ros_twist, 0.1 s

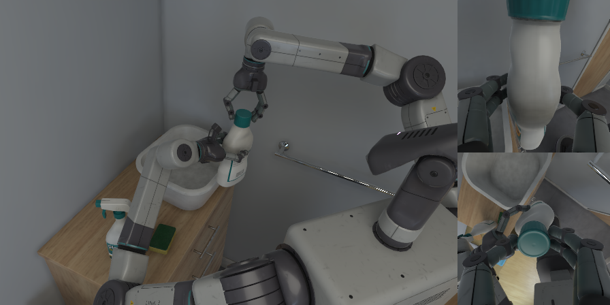R 506 68 465, -1 4 -100, -17 -98 -4, 47, tips 0 -33 145, 12 31 147, -12 31 147. L 500 78 352, 31 -90 -32, -95 -32 -1, 59, tips 0 36 145, 12 -40 147, -12 -40 147. Camera -194 451 977, 69 -35 -64, -37 -92 11

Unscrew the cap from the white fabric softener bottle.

right_twist: {linear: {x: 0.000, y: 0.000, z: 0.000}, angular: {x: 0.00, y: 0.00, z: 0.00}}
right_gripper: {position: 0.040}
right_thumb: {thumb_x: 0.000, thumb_y: 0.000, thumb_z: 0.000}
right_index: {index_x: 0.000, index_y: -0.014, index_z: 0.000}
right_middle: {middle_x: 0.000, middle_y: 0.000, middle_z: 0.000}
left_twist: {linear: {x: 0.000, y: 0.000, z: 0.000}, angular: {x: 0.00, y: 0.00, z: 0.00}}
left_gripper: {position: 0.044}
left_thumb: {thumb_x: 0.000, thumb_y: 0.000, thumb_z: 0.000}
left_index: {index_x: 0.000, index_y: 0.000, index_z: 0.000}
left_middle: {middle_x: 0.000, middle_y: 0.000, middle_z: 0.000}
